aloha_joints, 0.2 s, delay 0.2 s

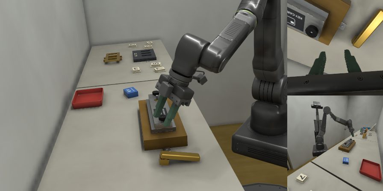R joints -86 24 86 -22 53 24, 226 517 970, 32 28 -90, -92 33 -23, 41. Torso joints 329. Base. Camera -263 1185 1394, 59 -71 -39, -79 -61 -9
[-1.497, 0.421, 1.506, -0.386, 0.927, 0.413, 0.37, 0.329, 0.000, 0.000, 0.000]

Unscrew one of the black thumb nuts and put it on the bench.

[-1.423, 0.426, 1.419, -0.213, 1.080, 1.066, 0.37, 0.329, 0.000, 0.000, 0.000]
